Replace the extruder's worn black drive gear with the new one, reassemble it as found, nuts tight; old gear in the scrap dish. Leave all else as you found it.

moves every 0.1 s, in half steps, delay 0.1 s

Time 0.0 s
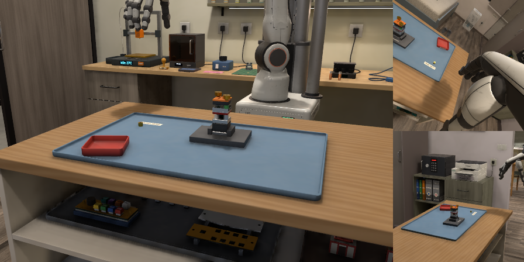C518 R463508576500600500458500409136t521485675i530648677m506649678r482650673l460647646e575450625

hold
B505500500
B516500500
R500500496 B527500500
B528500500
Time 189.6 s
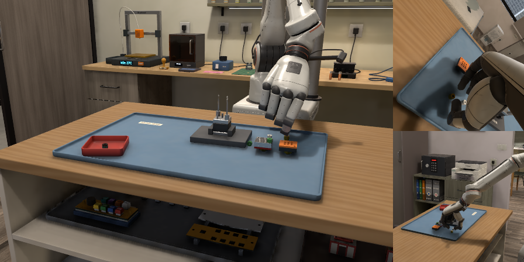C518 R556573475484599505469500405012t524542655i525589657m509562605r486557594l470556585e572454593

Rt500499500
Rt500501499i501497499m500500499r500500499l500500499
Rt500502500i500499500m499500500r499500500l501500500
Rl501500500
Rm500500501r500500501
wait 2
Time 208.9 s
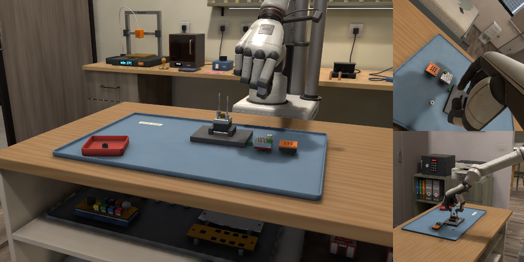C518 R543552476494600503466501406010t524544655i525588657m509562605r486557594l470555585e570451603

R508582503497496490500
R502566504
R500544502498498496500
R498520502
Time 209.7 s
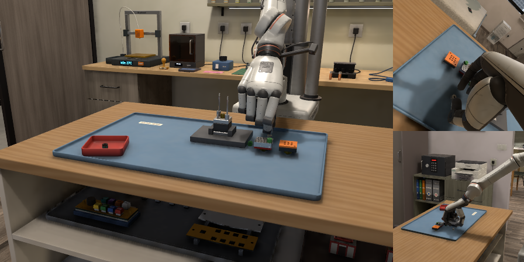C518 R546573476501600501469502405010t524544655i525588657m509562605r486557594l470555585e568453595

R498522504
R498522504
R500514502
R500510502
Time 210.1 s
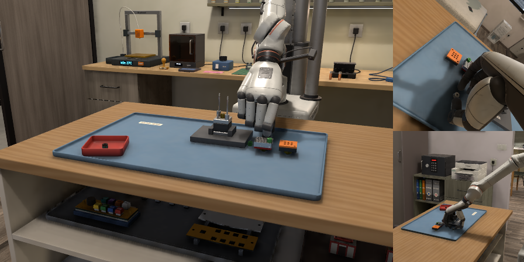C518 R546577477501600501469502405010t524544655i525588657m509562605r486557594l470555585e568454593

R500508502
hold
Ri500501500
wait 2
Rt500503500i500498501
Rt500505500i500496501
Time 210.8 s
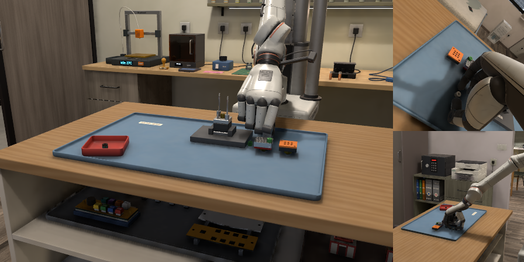C518 R546578477501600501469501405010t524544655i525589656m509562605r486557594l470555585e567454593

Rt500505500i501495500
Ri501494500
Rt500503500i501495500
Ri500495500
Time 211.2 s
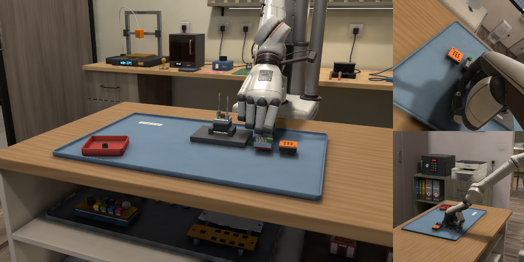C518 R546578477501600501469501405002t525549655i526584657m509562605r486557594l470555585e567454593

Rt500503500i500495500
Rt500499500i500499500
Rt500501498i500498498m500500499r500500499l500500499
Rt501504497i501496497m500500496r500500496l500500497
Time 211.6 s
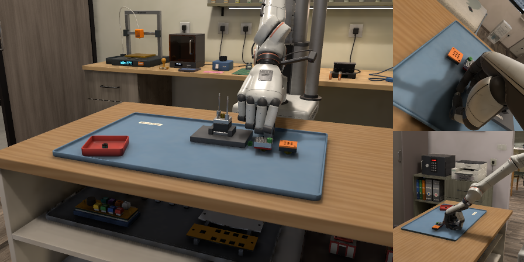C518 R546578477501600501469501405000t524551655i526581657m509562605r486557594l470555585e567454593

Rt501506497i501495497m500499495l501501496
Rm500500495r500500496l501501496
Rm500500495r500500496l501501496
Rm500500496r500500496
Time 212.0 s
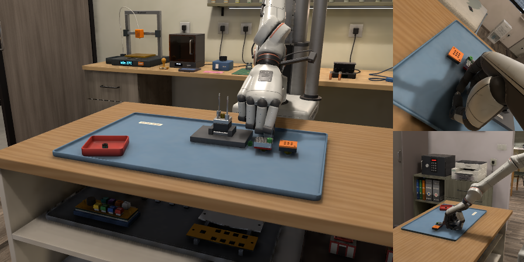C518 R546578477501600501469502405000t525552654i526580656m509561600r486557590l470556581e567454593

Rm500500496r500501496l500501497
Rm500500496r500501496l500501497
Ri501495499m500500496r500501496l500501497
R498496502m500500496r500501496l500501497
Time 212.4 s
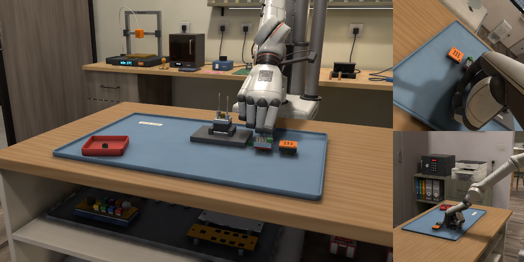C518 R546578477501600501469502405000t525552654i526580656m509562595r486557585l470557577e567454593

R498490502
R500478502t500505498m500502498r499502498l500501498
R500458502500494500500
R498440500500486500500
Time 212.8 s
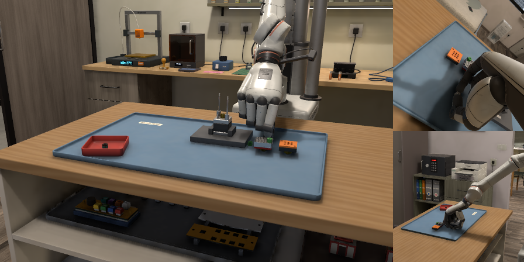C518 R546576477501600501469502405000t525552654i526580657m509562590r486559581l469559573e568453594

R494430501502480500500i501494497m500501499r500502499
R492424501502476500500
R486422500500470498500
R474416497500466498500
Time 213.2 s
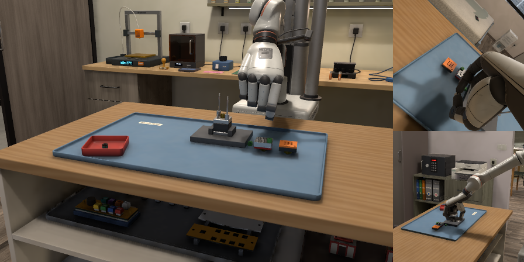C518 R545562477500600502483502402000t524552654i526579656m509564589r486561580l469559572e568452600

R457422497500466498500
R437432495500464498500
R421454494502464498500
R409480492502466498500
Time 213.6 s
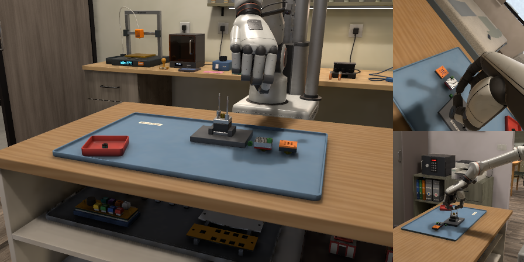C518 R536546476499600501509501400000t524552654i526579656m509564589r486561580l469559572e566452600

R407500492500466498500
R405512492500466500500
R425532496500472500500
R462562500500484500500
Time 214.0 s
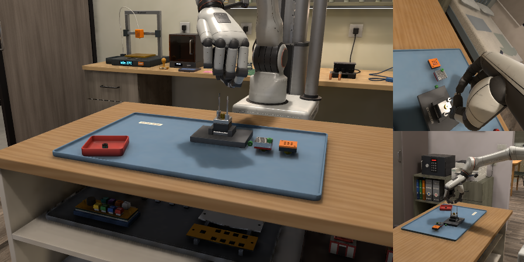C518 R519543474499600501532502405000t524552654i526579656m509564589r486561580l469559572e554457588

R486570501500494500500
R498556502
R500532502
hold
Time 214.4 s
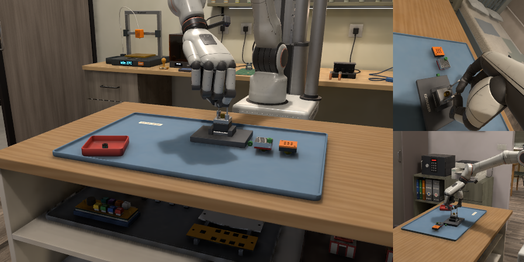C518 R511556474500600502542502409000t524552654i526579656m509564589r486561580l469559572e548461582

hold
R500498502
hold
R502502502
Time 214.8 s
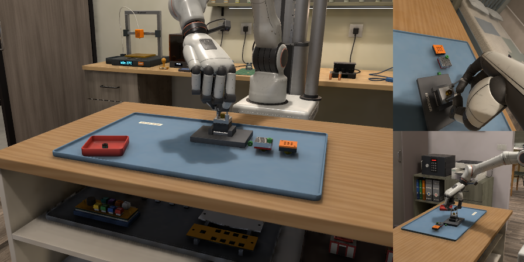C518 R511559474499600502542502409000t524552654i526579656m509564589r486561580l469559572e548461582

R504504502
R504506500
R502506500
R500506502
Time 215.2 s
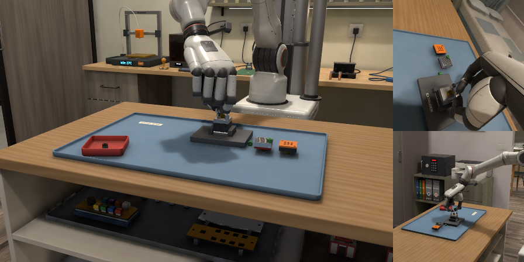C518 R512560473499600502542502409000t524552654i526579656m509564589r486561580l469559572e548461582

R500506502
R500504502
R500504502
R500504502
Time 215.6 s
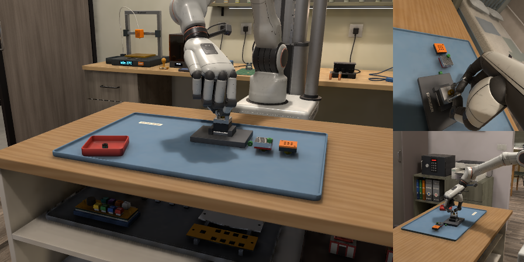C518 R512561473499600502542502409000t524552654i526579656m509564589r486561580l469559572e548461581

R500502502
hold
hold
R500502502t502507498i501492496
R500506502t502508497
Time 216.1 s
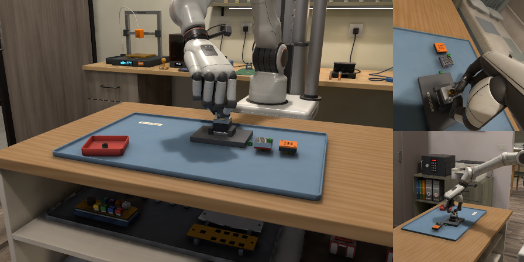C518 R512562473499600502542502409000t524552654i526579656m509564589r486561580l469559572e548461581

R500508502i501491495
R500508502t501508497
hold
hold
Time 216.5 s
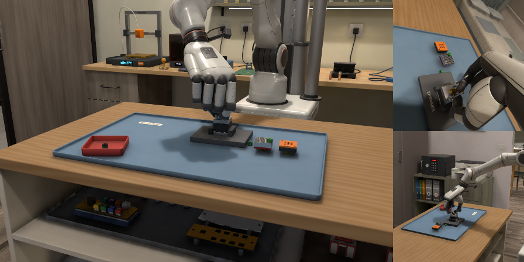C518 R512564473499600502542502409000t525552654i526579656m509564589r486561580l469559572e548462580

R500498502
hold
hold
Rt500506498i501494497
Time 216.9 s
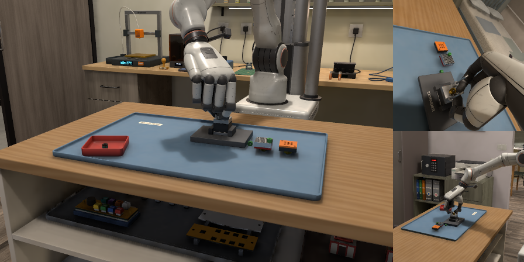C518 R512564473499600502542502409000t525552654i526579656m509564589r486561580l469559572e548462580

Rt500502499i500498499
R500496502t500499500i500501500
Rt500499500i500501500
R500498502t500498500i500502500
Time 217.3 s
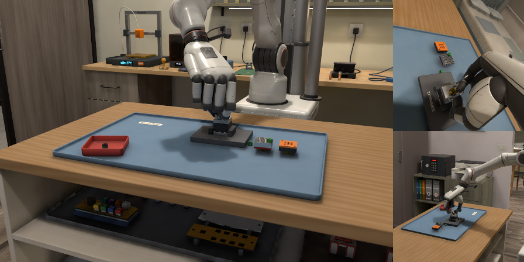C518 R512563473499600502542502409000t525551654i526580656m509564589r486561580l469559572e548462580

Rt501498500i500502500
Rt500495500i499506500m500499502r500499502l500499502
Rt500495500m500499508r500500505
Rt499495500m500497511r500499506l501497507
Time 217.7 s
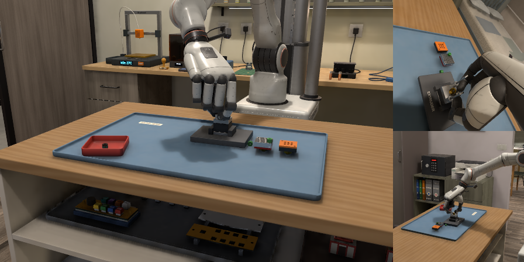C518 R512563473499600502542502409006t525547654i525585656m509563590r486560581l469558573e548462581

Rm500498510r500499504l501498505
Rt500499500m500500503r500496506
Rt500501500m499500503r500498507l501498504
Rt500502500m499500503r500499506
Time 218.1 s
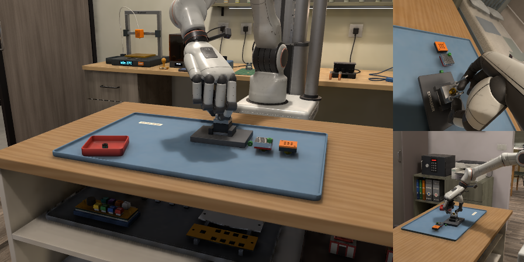C518 R512563473499600502542502409009t524544654i525587656m509561600r486558589l469556579e548462581

Rm500500503r500500503l501499503
Rm500501503r500500502l500501502
hold
Rl500501502
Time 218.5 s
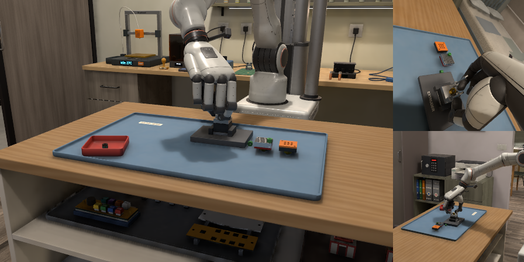C518 R512563473499600502542502409008t524545654i525587657m509561605r486557594l470555584e548462581

R500496502
R500484502
R500466502
R500442502
R504426500
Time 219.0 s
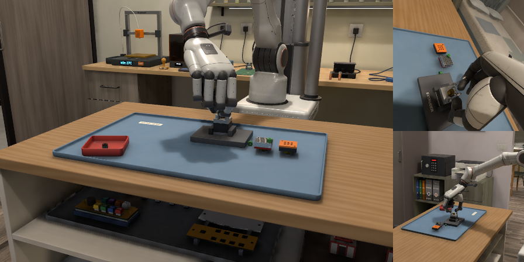C518 R512560473499600502542502409008t524545654i525588657m509562605r486557594l469555585e548461581

R521426488
R543440471
R564464457
R577484449
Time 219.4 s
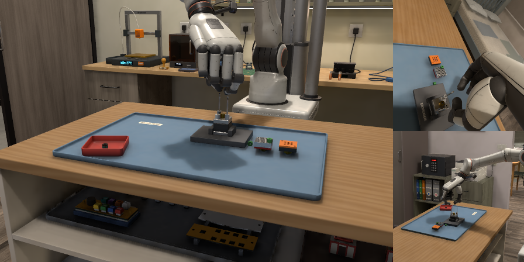C518 R515547471499600501542501409008t524545654i525588657m509562605r486557594l469555585e552459583

R581504447
R579516447
R570540454
R554564464
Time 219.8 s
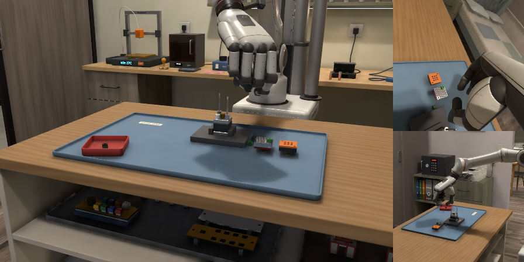C518 R531545460499600502542502409008t524545654i525588657m509562605r486557594l469555585e555461578

R534578478
R519580490
R506564499
R500544502498500500500
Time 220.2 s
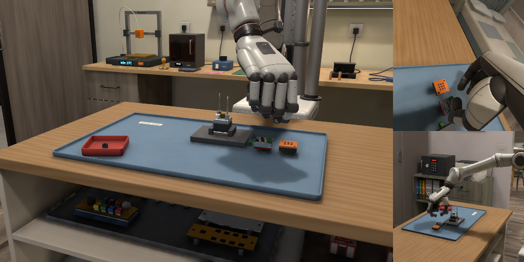C518 R542561452499600503542503409008t524545654i525588657m509562605r486557594l470555585e556464572

R498520502
hold
hold
R498498504
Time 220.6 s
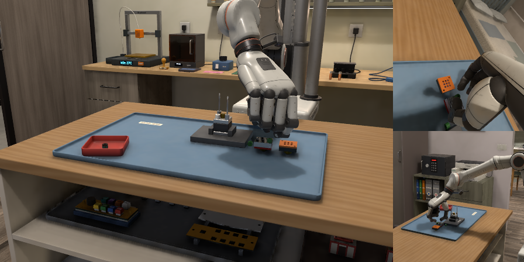C518 R542567452499600502542502409008t524545654i525588657m509562605r486557594l470555585e556465570

hold
R496502502
R496506500
R498508502
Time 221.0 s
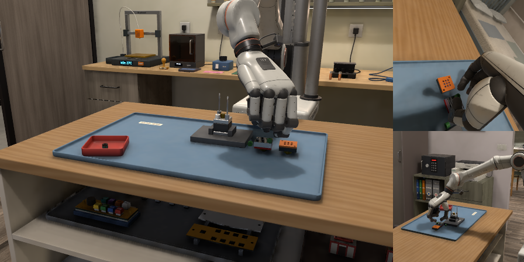C518 R542567452499600502542502409008t524545654i525588657m509562605r486557594l470555585e556465570

R498508502
R498508504
R496508504
R495504507
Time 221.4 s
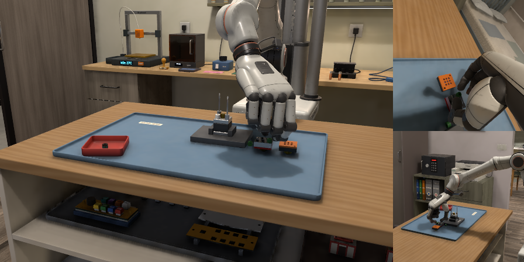C518 R541569452499600502542502409008t524545654i525588657m509562605r486557594l470555585e555466570

R493500509
R493496509
R493496509
R491498509
